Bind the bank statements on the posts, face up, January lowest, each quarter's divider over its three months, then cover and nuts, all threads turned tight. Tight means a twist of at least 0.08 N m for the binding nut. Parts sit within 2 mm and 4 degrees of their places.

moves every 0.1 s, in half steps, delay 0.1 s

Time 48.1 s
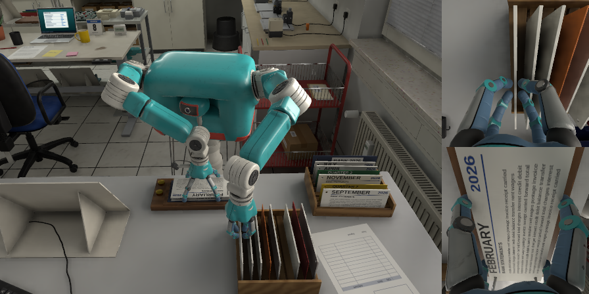C535 R476704471501600500570499571126t500418617i582500618m500582617r418500618e415614489 L508685406500600500571500571016t500514623i515500623m500485623r485500624e545611465

R500490502t500498498i502500498m500502498r498500498 L500498502t500494500i494500500m500506500r507500500
R500488502t500497498i503500498m500503498r497500498 Lt500499499i499500499m500506499r503500499
R500480502t500494496i506500496m500506496r494500496 Lt500497498i494500497m500506497r506500497
R500466502t500490492i511500493m500512492r488500492 L500496502t500493495i489500493m500511493r511500493
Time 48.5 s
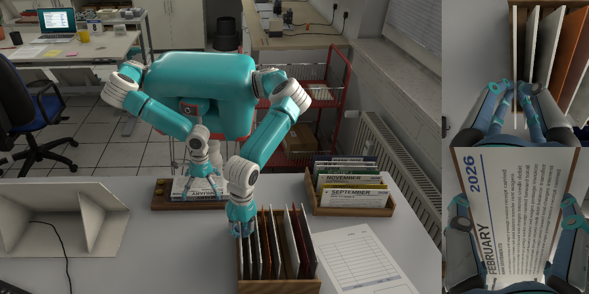C535 R476702472501600499570499571126t500415615i585500615m500585615r415500615e414613490 L508685406500600500571500571007t500510624i511500624m500489625r490500625e545611465

R500444502498500500500m500509494r491500494 L500490502t500489494i484500491m500515490r515500490
R502424502498498498500 L500476502
R502408502496494496500 L500454502i486500492
R502398500492488494500 L500428502
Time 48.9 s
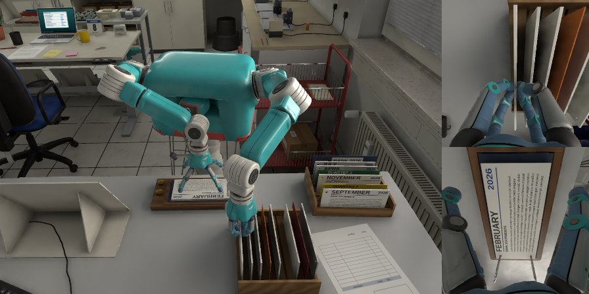C535 R476691471502600498570500571126t500406608i595500609m500595609r405500609e412606491 L508683406500600500571500571004t500508623i509500623m500491623r492500623e545610465

R502392500488484492500 L500404502r514500492
R504396500486482491500 L500392504
R504406498486480489500 L500394506500502500500
R504422498486478489500 L502406506500506502500
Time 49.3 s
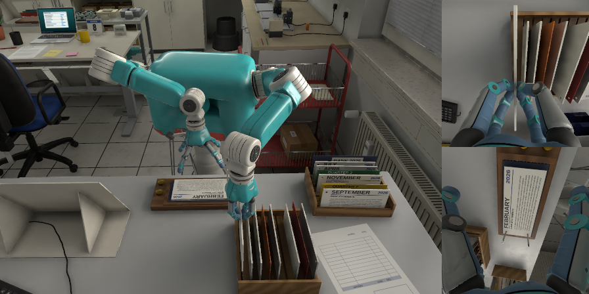C535 R477668471508599490562503579126t500405607i595500609m500595609r405500609e406594496 L508664406500600500571500571004t500508623i509500623m500491623r492500623e544602468

R504442496486478489500 L502428510500518502500
R504462496485480487500 L505452518500532504500
R504478496483480487500 L505476524500546506500
R504488496484480489500 L505492528500556508500
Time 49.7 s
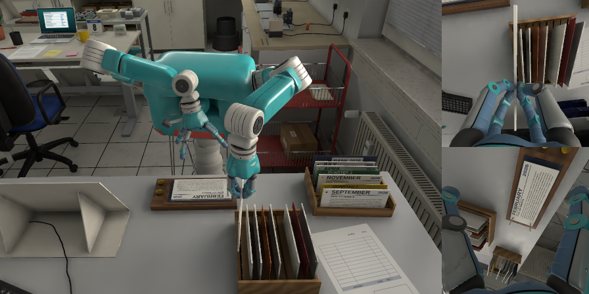C535 R478655469520596481549507587126t500405607i595500609m500595609r405500609e399589499 L508649408498600500580501560004t500508623i509500623m500491623r492500623e545596471

R504490496486480489500 L505496530498562510500
R504490496485480487500 L507498532498562510500
R504488496483480487500 L507498534496562510500
R504488498484478489500 L507498532496564510500
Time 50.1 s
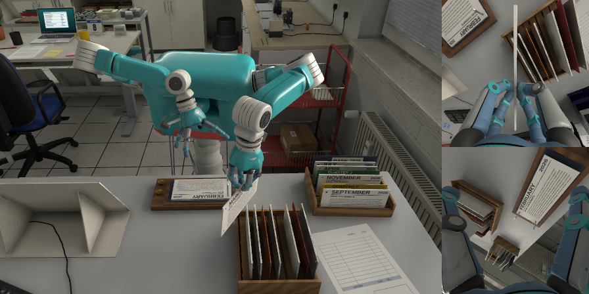C535 R479653468532591474536514592126t500405607i595500609m500595609r405500609e393590500 L509648414491600502598508519004t500508623i509500623m500491623r492500623e555595473

R504490498484480489500 L507496532494564512500
R504490496485480487500 L505496532494562512500
R504490496485480487500 L505496532492562512500
R504490496484480489500 L505498532490562512500e537504515
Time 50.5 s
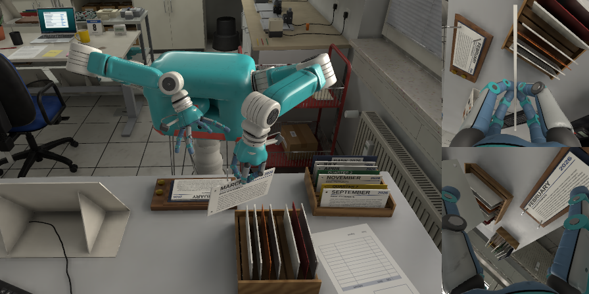C535 R480651467545584469522523595126t500405607i595500609m500595609r405500609e387592500 L511648421484599504594517471004t500508623i509500623m500491623r492500623e564596475

R504488496484478489500 L507498532488562512500
R504490496486478489500 L507496534488564512500
R504490494485480487500 L507496532488562512500
R504490494483480487500 L507498532486562513500
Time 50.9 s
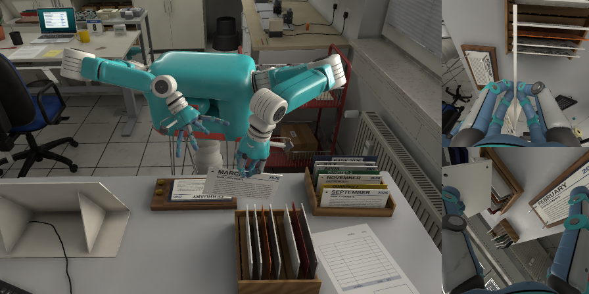C535 R481649465555577467511532594126t500405607i595500609m500595609r405500609e381596499 L512648426478597505573520435004t500508623i509500623m500491623r492500623e573598478

R504488496484480489500 L505498532484562513500
R504488496486480489500 L505498534485560515500
R504490496485478487500 L507496532485560515500
R504490496483478487500 L507498532483560515500
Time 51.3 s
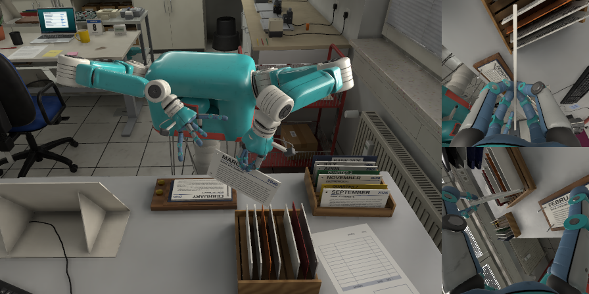C535 R482647464568566469499544590126t500405607i595500609m500595609r405500609e376601499 L513648434470595508527516405004t500508623i509500623m500491623r492500623e580601481

R504490496484480489500e486524497 L505498532481560515500
R506492496486480489500e486524497 L507496532479560515500
R510494494486480489500 L507496532479560515500
R518500491488484490500 L507498532479558515500e527508521
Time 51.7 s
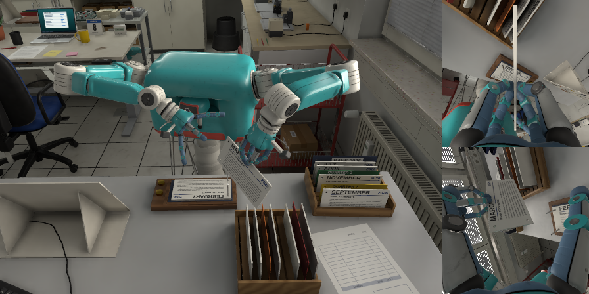C535 R483645462578556473489555583126t500405607i595500609m500595609r405500609e373607498 L514648441463592510481502402004t500508623i509500623m500491623r492500623e587604485

R536512491492488492500 L507498532477558515500
R554524488496492494500 L507498532477558517500i487501492m500513492r514501491
R569536483498498498500 L507498532477554517500i487501492r514501491
R577542481 L505498528477550515500i487501492r514501491
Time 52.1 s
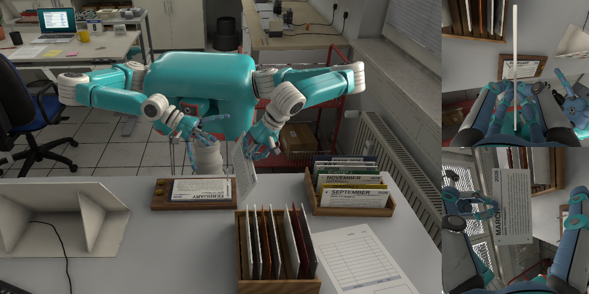C535 R491648460584549477485561578126t500405607i595500609m500595609r405500609e377614494 L516648448457589512441482421004t500508623i509500622m500491623r492500623e593607489

R573538483 L505496524480540511500i487501493r514501492
R559530486 L503496516486526509500i487501493r514501492
R540520490 L500498508492514504500i487501493r514501492
R522510495 L502498504498506502500i487501493r514501492
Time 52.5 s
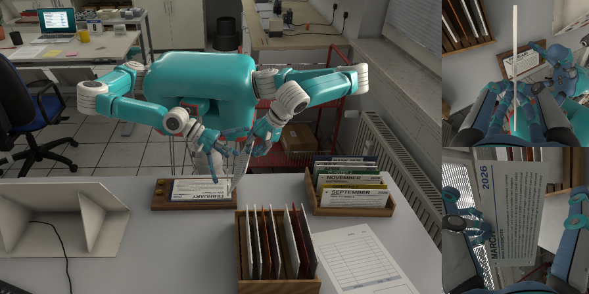C535 R506657455584549477485561577126t500405607i595500609m500595609r405500609e393619489 L517648452452587513424466445004t500508623i509500622m500491623r492500623e597609492

R508502500 L500496504i487501493r514501492
L500496502500500500500i487501493r514501492
L500496502i487502493r514502492
Li487502492r514502491
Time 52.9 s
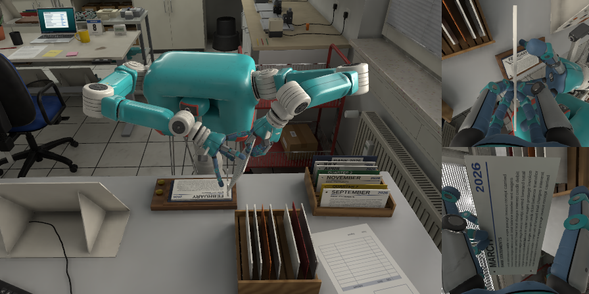C535 R509659455584549477485562577126t500405607i595500609m500595609r405500609e396621488 L517648453452586513422465448004t500508623i509500623m500491623r492500623e597609493

R506500500500500498500t500507506i494500503m500493504r507500504 Li487502492r514502491
R522508497500498494500t500512510i489500507m500488508r512500508 Li487502493r514502492
R528512497500498492500t500512509i489500507m500488508r512500508 Li487502493r514502492
R518506499t500513508i489500507m500488508r511500507 Li487502493r514502492
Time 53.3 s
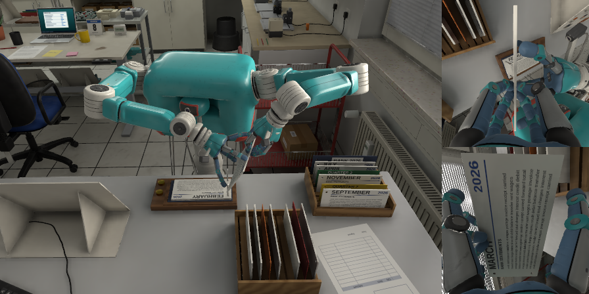C535 R511660454585547477486562577126t500411613i590500612m500590612r410500612e398622488 L517648453452587513422465448004t500508623i509500622m500491623r492500623e597609493

Rt500500499i488500508m500488508r500500499 Li487502492r514502491
R500500502500500500500t500501501i499500501m500499501r503500502 Li486502492r514502491
Rt500505503i495500502m500495502r509500505 Li487502492r514502491
Rt500511506i492500503m500491503r517500509 Li487502492r514502491
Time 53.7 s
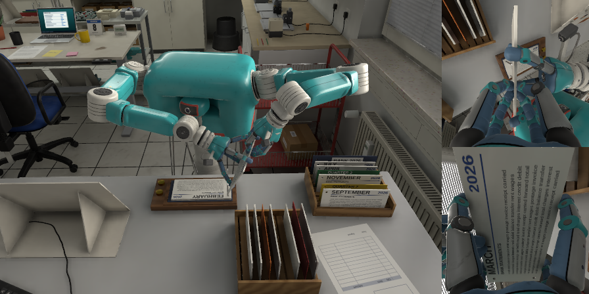C535 R513660454586545478487562577126t500415615i583500618m500582618r413500614e399624487 L517648453452587513422465448004t500508623i509500623m500491623r492500623e597609493

Rt500512506i488500505m500487505r519500509 Li487502492r514502492
Li487502492r514502492
Li487502492r514502492
Rr516499507 Li487502492r514502491
Li487502492r514502491
Lt500494497i492501496m500508496r509501496
L502492502t500499499i498500499m500502499r501500499
L502490502t500501500i501500500m500499500r499500500
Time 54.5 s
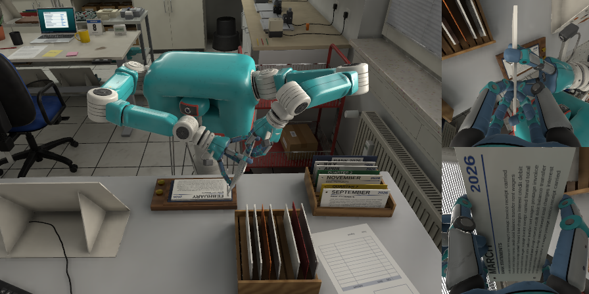C535 R513660454587545478488562577126t500418618i582500617m500581618r417500616e399624487 L517648453452587513422465448005t500509623i510500623m500490623r491500623e597609493

L502488502t500502500i502500500m500498500r498500500
L506484502t500503500i503500500m500497500r497500500
L510478500t500503500i502500499m500498499r497500500
R500498504502502502500 L514476497500494500500
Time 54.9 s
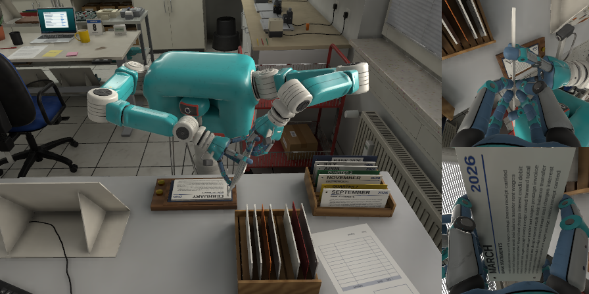C535 R513661454586545478488562577126t500418618i582500617m500581618r417500617e399625487 L518646452452587513422465448012t500511623i513500623m500486624r489500623e598608493

R494496506504506504500e502478502 L516480493500486502500t500502500r498500500
R484494509510514510500 L516486489500474504500r498500500
R475494515519524515500i489499505m499489505r516499507 L517492483500458506500e519494531
R465492519525534521500i489499505m499489505r516499507 L519496479500446508500t500501500e524492539
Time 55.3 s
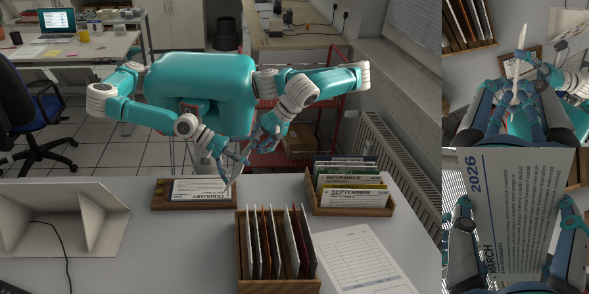C535 R511661455582551474491556582126t500418618i582500617m500581618r417500617e399620488 L521643450448585506432463437015t500514623i514500623m500486623r487500623e599608496

R457494524531540525500i489499505m499489505r515499507 L519498477502440510500r499500500
R453494526533544527500i489499505m499488505r515499506 L519500477504438510500
R451494526535546529500i488499505m499488505r515499506 L521500475504436510500
R451494526535544529500i488499505m499488505r515499506 L521496475506436512500
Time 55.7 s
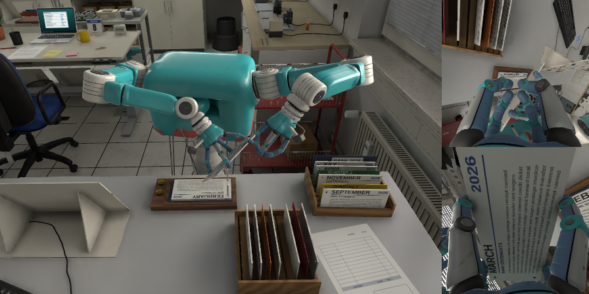C535 R501661460561572467510535593126t500419618i582500617m500581618r418500617e398610490 L525643443445582483470462413015t500514623i514500623m500486623r486500623e604607504

R453498526535544529500i488499505m499488505r515499506 L519496475508436512500
R451508524535544531500i489499505m499488505r515499506 L517498473508436510500
R453524524535544531500i489499505m499488505r514499506 L519498473510436510500
R453542524535544529500i489499505m499488505r514499506 L519496475510436512500
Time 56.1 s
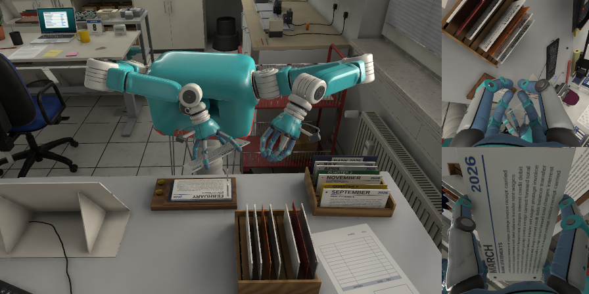C535 R489663465533591473536514592126t500418618i582500617m500581618r418500617e401601493 L529643437453580463517467407015t500514623i514500623m500486623r486500623e606607507

R453558524535544529500i489499505m499488505r514499506 L517496475512438512500
R455568522533540527500i489499505m499488505r514499506 L517496473514438509500
R463572516527534523500i489499505m499488505r514499506 L519498471514438509500e485488481
R473566513521526517500i489499505m499488505r514499506 L517496473516438509500
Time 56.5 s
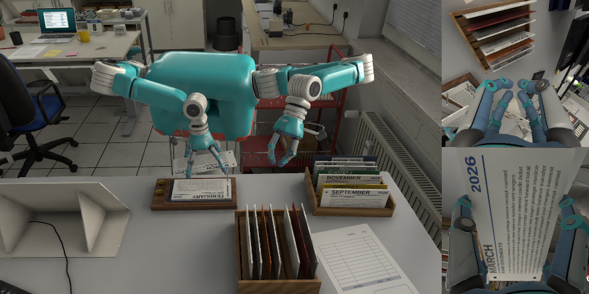C535 R479677470508599492562501578126t500418618i582500617m500581618r418500617e406604492 L534643430467581451561479423015t500514623i514500623m500486623r486500623e605606506

R484552509512516510500i489498505m499488505r514498506 L517494473516438511500
R492536504506506504500i489498505m499488505r514498506 L517496473518438511500
R498518502i489498505m499488505r514498506 L519498473520438511500
R500506502i489498505m499488505r514498506 L519498473520440511500
